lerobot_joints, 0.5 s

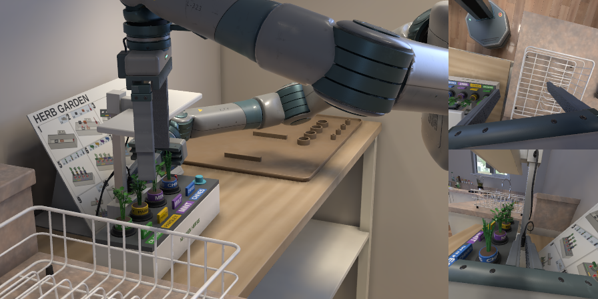R joints 53 31 -57 74 -53 42 -74, 754 -27 114, 27 94 -21, 96 -28 0, 12. L joints 113 53 -95 87 103 -104 35, 623 399 332, 0 0 -100, 0 100 0, 128. Torso joints 720. Base. Camera 440 1409 697, 7 -94 -33, -100 -7 -2
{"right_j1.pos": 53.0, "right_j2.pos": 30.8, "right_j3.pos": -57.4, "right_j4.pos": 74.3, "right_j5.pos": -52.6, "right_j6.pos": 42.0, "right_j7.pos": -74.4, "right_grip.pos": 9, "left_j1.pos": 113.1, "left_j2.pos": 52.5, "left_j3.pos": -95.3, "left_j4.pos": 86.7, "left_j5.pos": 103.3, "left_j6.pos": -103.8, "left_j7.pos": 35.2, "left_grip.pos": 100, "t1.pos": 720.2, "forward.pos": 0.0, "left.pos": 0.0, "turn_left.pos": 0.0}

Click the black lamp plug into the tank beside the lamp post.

{"right_j1.pos": 52.9, "right_j2.pos": 30.4, "right_j3.pos": -57.7, "right_j4.pos": 73.3, "right_j5.pos": -52.9, "right_j6.pos": 42.3, "right_j7.pos": -74.6, "right_grip.pos": 5, "left_j1.pos": 113.0, "left_j2.pos": 52.3, "left_j3.pos": -95.3, "left_j4.pos": 86.3, "left_j5.pos": 103.3, "left_j6.pos": -103.8, "left_j7.pos": 35.0, "left_grip.pos": 100, "t1.pos": 719.7, "forward.pos": 0.0, "left.pos": 0.0, "turn_left.pos": 0.0}
